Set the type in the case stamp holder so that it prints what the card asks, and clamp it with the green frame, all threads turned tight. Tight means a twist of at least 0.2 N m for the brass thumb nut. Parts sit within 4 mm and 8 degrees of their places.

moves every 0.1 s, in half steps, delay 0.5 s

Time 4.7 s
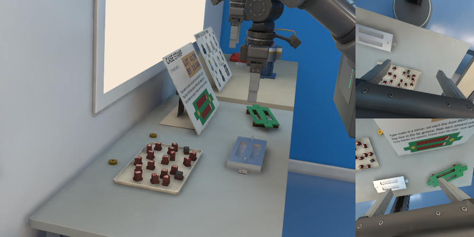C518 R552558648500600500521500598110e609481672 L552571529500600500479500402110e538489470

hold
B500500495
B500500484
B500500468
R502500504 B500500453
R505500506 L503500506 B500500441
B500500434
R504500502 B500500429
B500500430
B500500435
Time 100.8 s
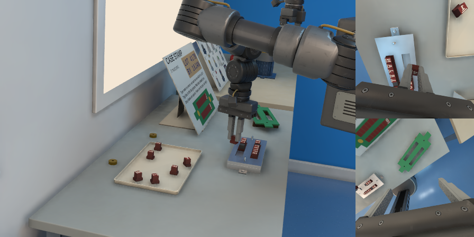C518 R607558678500600500560500580110e669481676 L555623586500600500409500542015e514529548

L500500500
hold
hold
L500500500
L500502504
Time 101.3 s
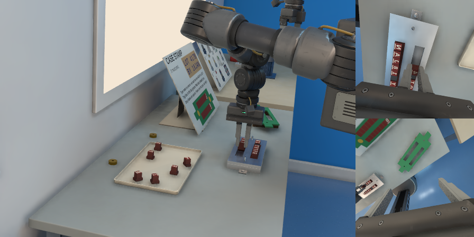C518 R606558678500600500560500580110e669481676 L559628589500600500404500526015e518531553

L501506506
L501508506
L500510502
L500510500
L500508500
L500506502
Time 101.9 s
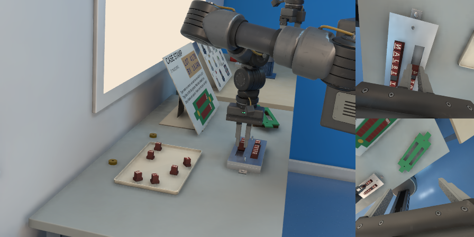C518 R606558678500600500560500580110e669481676 L559629589500600500404500526015e518531554

L500504500
hold
hold
L500500500
hold
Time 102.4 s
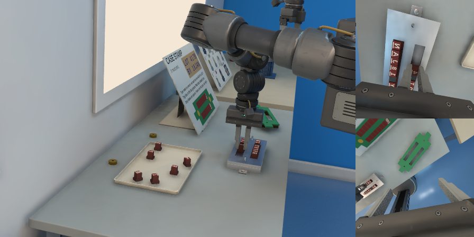C518 R606558678500600500560500580110e669481676 L559631590500600500404500527015e518533554

L502500500500500500510
L502500500500500500508
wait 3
L500484500
L498464498
L485460492500508500500
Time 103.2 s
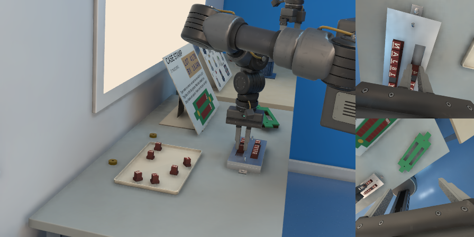C518 R606558678500600500560500580110e669481676 L559631590500600500404500526025e518534554

L468474479500520500500
L435486461500536500500
L407490444500552500500e452474411
L388492434500564500500
L386496432500568500500
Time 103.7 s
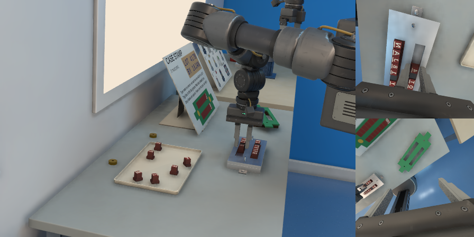C518 R606558678500600500560500580110e669481676 L559627590500600500404500527023e518530553

L388504432500568500500
L390506435500566500500
L410512447500554500500e482498426
L435516461500538502500
L468518479500522502500
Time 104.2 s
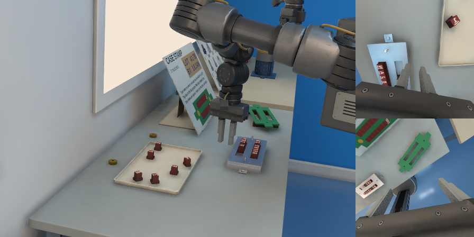C518 R606558678500600500560500580110e669481676 L539623578500600500422500562023e507525531

L487518491
L498512500
hold
hold
hold
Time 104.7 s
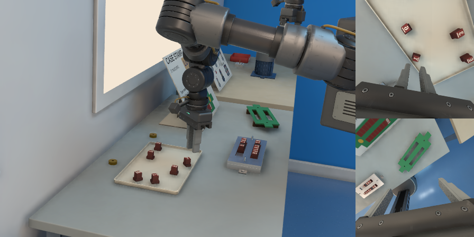C518 R606558678500600500560500580110e669481676 L517626565501600500456500590023e502525514

L502512500
L502522500
L502528500
L500524500
L500518500
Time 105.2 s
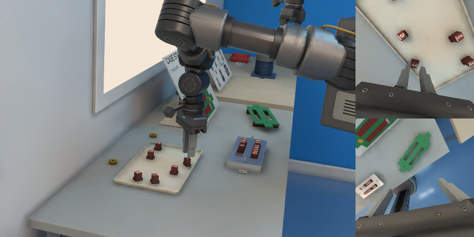C518 R606558678500600500560500580110e669481676 L516628564500600500458500591023e502526514

L500510500500502500487
hold
L502500500500500500500
hold
L500496500
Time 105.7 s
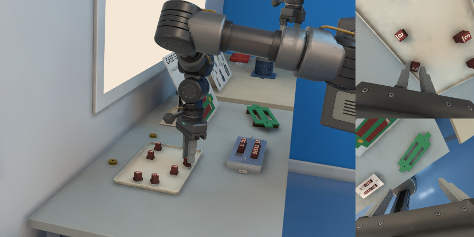C518 R606558678500600500560500580110e669481676 L516634564500600500458500591023e502531515

L500474500
L502450500500502500500
L511442505500518500500
L525452509500538500500e509458511
L545464521500568500500e514462533
L560474530500594500500e517468548
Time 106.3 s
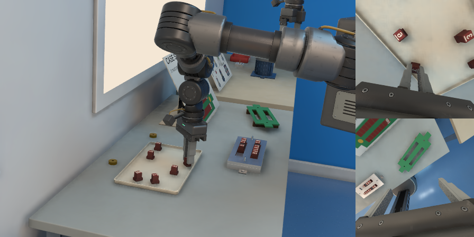C518 R606558678500600500560500580110e669481676 L516634564500600500459500591015e502530515

L568484533500608500500e518478556
L572490532500612500500e521482562
L572496532500612500500e525488568
L572500534500612498500e525490566
L570502535500612498500e529494567
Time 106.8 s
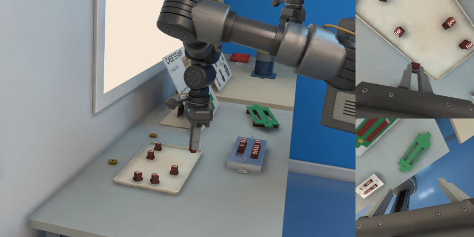C518 R606558678500600500560500580110e669481676 L523622567500600500491500600015e504520520

L570502533500612500500e534494569
L572506532502612500500e538496570
L570510531502608500500
L553516524500586500500
L536524516500558500500
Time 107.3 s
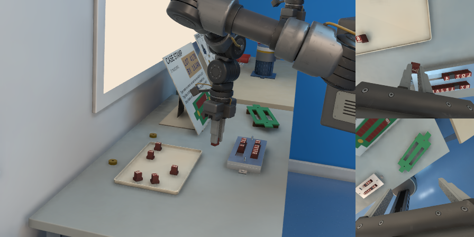C518 R606558678500600500560500580110e669481676 L540621575500600500577500564015e511517536

L519530512500530498500
L507530509
L501520506
L500508502
hold
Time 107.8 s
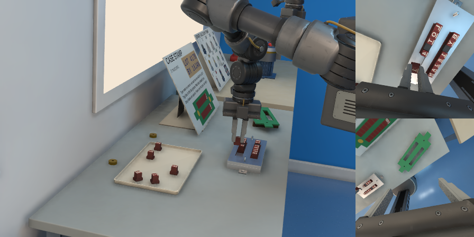C518 R607558678500600500560500580110e669481676 L556623583499600500598501482015e519518551

hold
hold
L500500502
L501504506
L501506506
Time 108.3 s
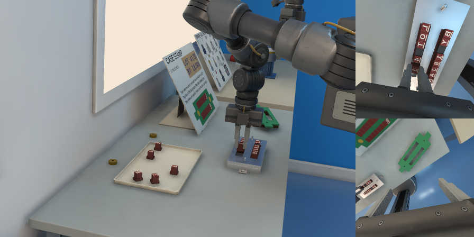C518 R606558678500600500560500580110e669481676 L558628584500600500597500474015e519522553

L500510504
L500510502
L500510502
L500508502
L500506502
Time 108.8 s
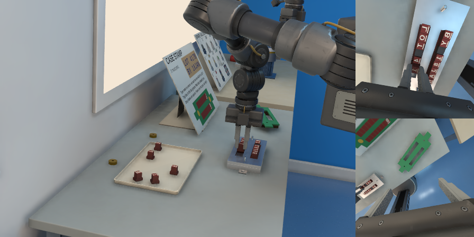C518 R606558678500600500560500580110e669481676 L558629585500600499597500474015e520523554

L500504500
hold
hold
hold
L500500500500500500510
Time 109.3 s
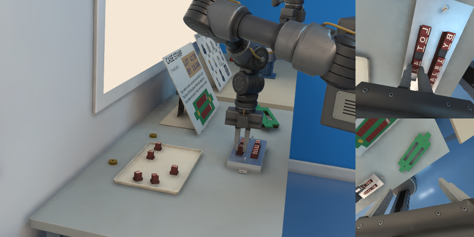C518 R606558678500600500560500580110e669481676 L558631586500600499597500474015e520525555

L500500500500500500508
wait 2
L500488500
L500468498
L491460491500498500500
L475472477500494500500
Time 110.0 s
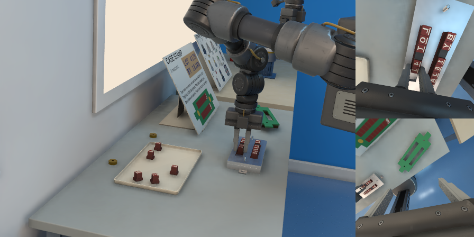C518 R606558678500600500560500580110e669481676 L558631586500600500597500474023e520525555

L447484454500486500500e470480443
L414490429500478500500
L394492411500474500500
L387494404500472500500
L389496403500470500500e450514351
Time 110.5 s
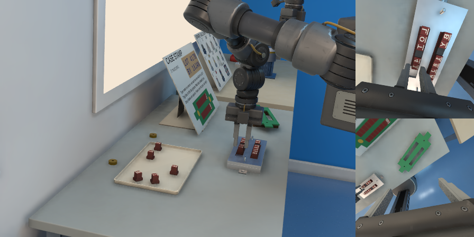C518 R607558678500600500560500580110e669481676 L557626585500600500597500475023e518520551

L391498405500470500500e462522351
L391500405498472500500e472534350
L389502407498472502500
L389506405500472502500
L387508406500472502500
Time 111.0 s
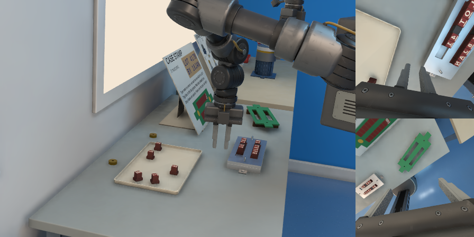C518 R606558678500600500560500580110e669481676 L534623566500600500600500495023e505519521

L402510416500474500500e508526409
L429512439498480500500e506530441
L458516462498488500500e503526470
L482518486e501512488
L496514498
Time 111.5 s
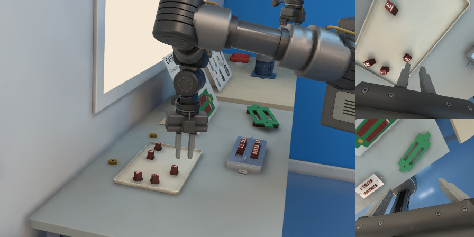C518 R606558678500600500560500580110e669481676 L506624542500600500598500520023e502525486

L500506502500500502500
L500500502
hold
hold
L500512500
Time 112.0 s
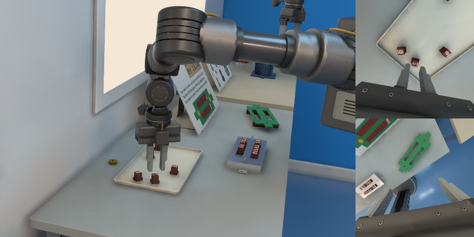C518 R606558678500600500560500580110e669481676 L493628531501600499595499532023e503530478

L502522500500502500500
L502528500
L500526500
L500518500
L500508500500500500487
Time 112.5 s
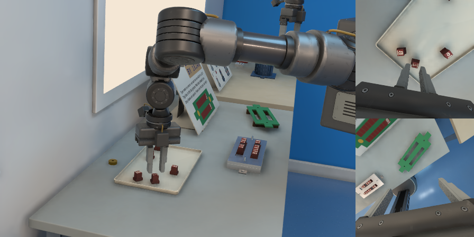C518 R606558678500600500560500580110e669481676 L493628531500600500595500532023e502531478

L500502500
hold
hold
hold
hold
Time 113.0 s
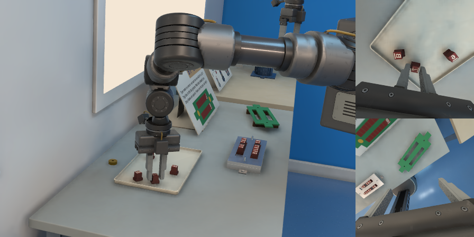C518 R606558678500600500560500580110e669481676 L493634531500600500595500531023e502534479

L500496500
L500474500
L504450504
L520444514500504500500
L537450528500510500500
L566464553500518500500
L592474572500524498500e492474573
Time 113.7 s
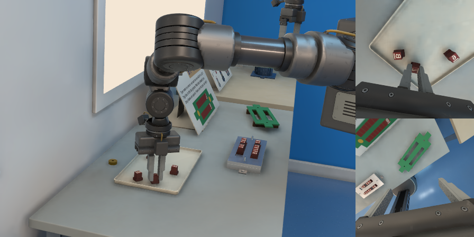C518 R606558678500600500560500580110e669481676 L493634531500600500595500531015e502533479

L608484583500528498500
L610490585500530500500
L610498585500528500500
L610500585500528498500
L610502583500528498500e521494637
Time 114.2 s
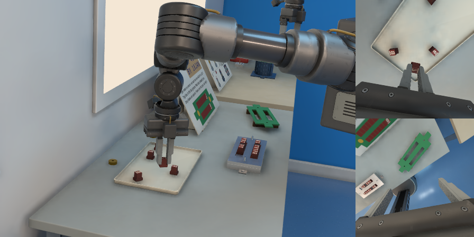C518 R606558678500600500560500580110e669481676 L503622538500600500597500523015e502526486

L610502583500530500500
L608506583500528500500
L607510581500528498500
L586516565502522498500
L557524544502516500500
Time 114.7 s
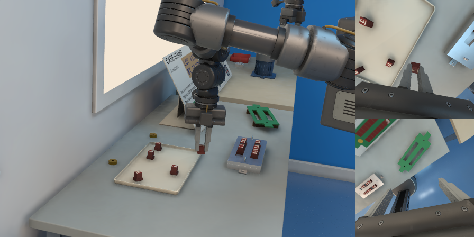C518 R606558678500600500560500580110e669481676 L530621559500600499600500498015e503524517

L529530525
L509530513
L500520504
hold
L500500500
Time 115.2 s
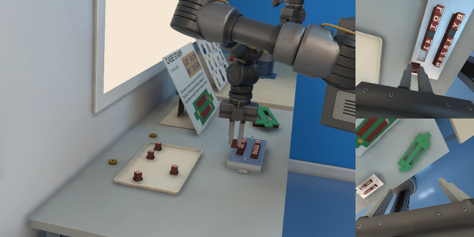C518 R607558678500600500560500580110e669481676 L554623578500600499597500476015e513527545

hold
hold
L498500502
L498504504
L501506506
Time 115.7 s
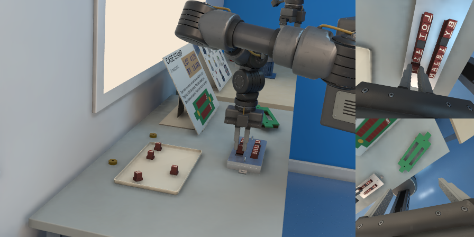C518 R606558678500600500560500580110e669481676 L557628580500600500597500474015e514531548

L502510504
L502510502
L500510500
L500508500e502500504
L500506500
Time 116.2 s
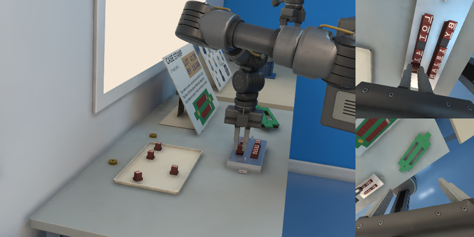C518 R606558678500600500560500580110e669481676 L557629581500600500597500474015e514532548

L500504500
hold
hold
hold
L500500500500500500510
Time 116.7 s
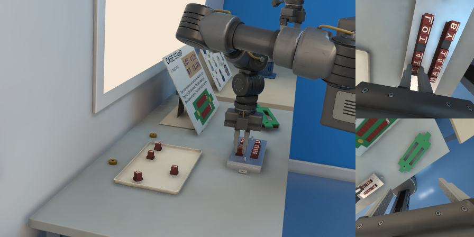C518 R606558678500600500560500580110e669481676 L557631582500600500597500474015e515533549

L500500500500500500508
hold
hold
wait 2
L500488500
L500468500
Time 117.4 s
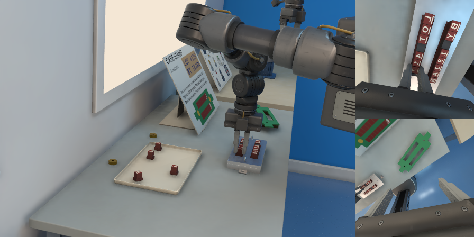C518 R606558678500600500560500580110e669481676 L557631582500600500597500474024e515533549

L489460493500496500500
L472472481500490500500
L437484461500480500500
L401490438500468500500
L375492423500460500500
L366494416500456500500e456490356
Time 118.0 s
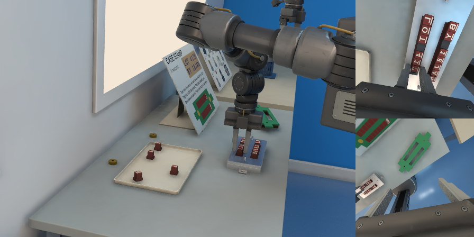C518 R606558678500600500560500580110e669481676 L557627582500600500597500474023e514529548

L370496418500456500500e469492363
L370498418498456500500e480496371
L371500420498458500500e489500382
L369502420500458500500
L368506418500456502500
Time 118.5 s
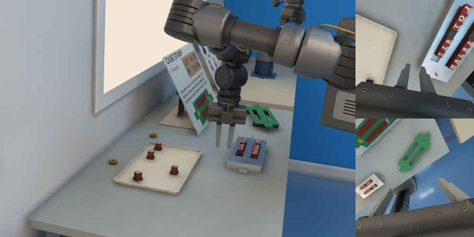C518 R606558678500600500560500580110e669481676 L535624569500600500600500498023e504527521

L368508418500456502500
L388510428500462502500
L416512447498472500500
L450514469498484500500
L477518488
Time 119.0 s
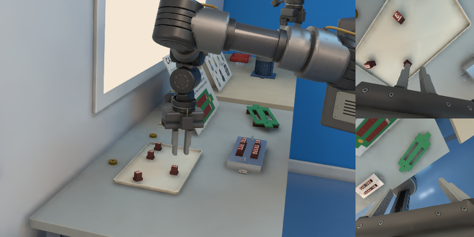C518 R607558678500600500560500580110e669481676 L503624548501600500594499535023e501528492

L494514499500498502500
L500508502
hold
hold
hold
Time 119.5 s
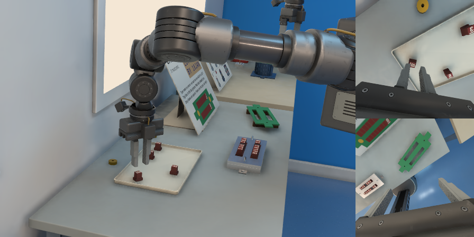C518 R606558678500600500560500580110e669481676 L481627534501600500582499557023e501531484

L502510502
L502522500
L502528500
L500524500
L500516500
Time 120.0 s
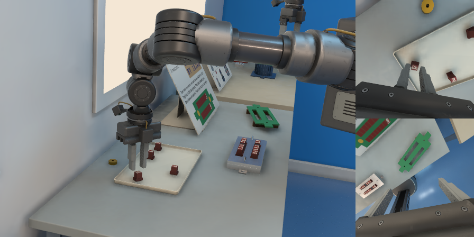C518 R606558678500600500560500580110e669481676 L481628535500600500582500558023e501532484

L500508500500500500487e499496506
Le500492502
hold
L502502500
L500498500
